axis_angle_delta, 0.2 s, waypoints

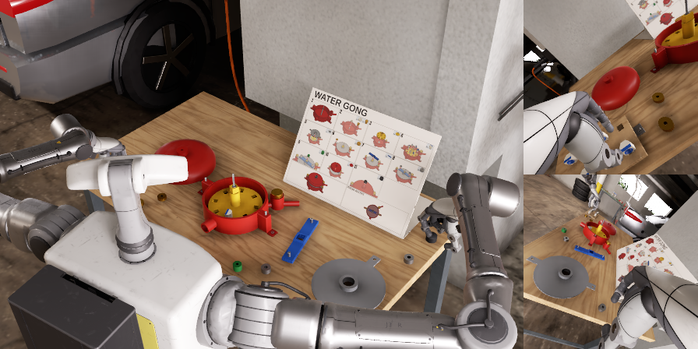R 613 -399 175, 0 0 -100, 39 92 0, 24, tips 15 23 122, 17 78 124, 7 47 80, -11 44 72. L 529 555 73, 0 0 -100, -98 19 0, 18, tips 15 -27 134, 16 -75 135, 7 -47 80, -11 -43 71. Base. Camera -535 -661 1273, 66 43 -62, 52 -85 -3

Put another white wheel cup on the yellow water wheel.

right position: 0.0 0.0 0.0; rotation: -0.66 0.75 0.06 0.1; thumb: -0.1 0.0 0.0; index: 0.0 0.0 0.0; middle: 0.0 0.0 0.0; ring: 0.0 0.0 0.0
left position: -0.1 1.0 -0.1; rotation: 0.49 0.18 0.85 0.9; gripper: 1.8; thumb: 0.0 0.0 0.0; index: 0.0 0.0 0.0; middle: 0.0 0.0 0.0; ring: 0.0 0.0 0.0
base: 0.0 0.0 0.0
